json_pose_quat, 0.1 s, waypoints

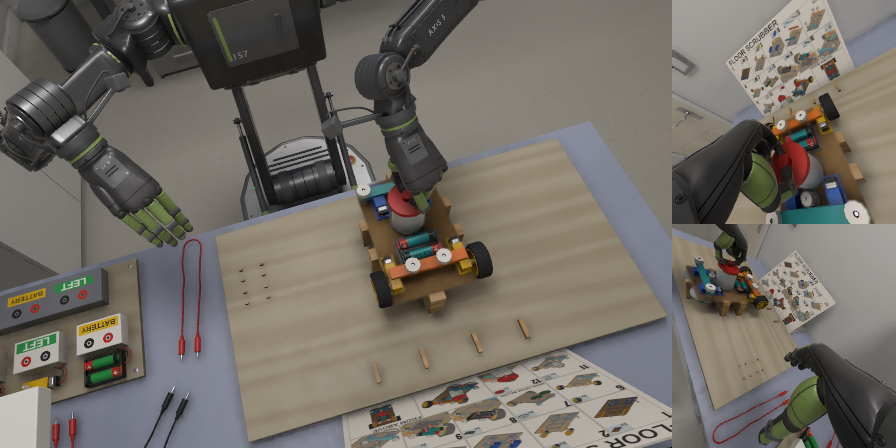R 479 -228 1071, 0 0 -100, 82 57 0, 96, tips 15 -12 123, 21 106 124, 4 106 125, -13 107 122, -28 104 102. L 549 181 998, -1 0 -100, -97 -26 1, 7, tips 19 -31 107, 18 -61 108, 7 -45 63, -11 -43 56, -22 -41 51. Base. Camera 930 26 1712, -46 2 -89, 26 96 -11
{"right": {"position": [0.479, -0.228, 1.071], "rotation": [0.001, -0.463, -0.886, 0.001], "gripper": 0.096, "thumb": [0.015, -0.012, 0.123], "index": [0.021, 0.106, 0.124], "middle": [0.004, 0.106, 0.125], "ring": [-0.013, 0.107, 0.122], "little": [-0.028, 0.104, 0.102]}, "left": {"position": [0.549, 0.181, 0.998], "rotation": [0.001, 0.793, -0.610, -0.005], "gripper": 0.007, "thumb": [0.019, -0.031, 0.107], "index": [0.018, -0.061, 0.108], "middle": [0.007, -0.045, 0.063], "ring": [-0.011, -0.043, 0.056], "little": [-0.022, -0.041, 0.051]}, "base": [0.000, 0.000, 0.000]}

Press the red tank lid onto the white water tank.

{"right": {"rotation": [0.001, -0.464, -0.886, 0.000]}, "left": {"rotation": [0.002, 0.792, -0.610, -0.005], "gripper": 0.000, "thumb": [0.018, -0.039, 0.103], "index": [0.021, -0.048, 0.102], "ring": [-0.010, -0.042, 0.056]}}
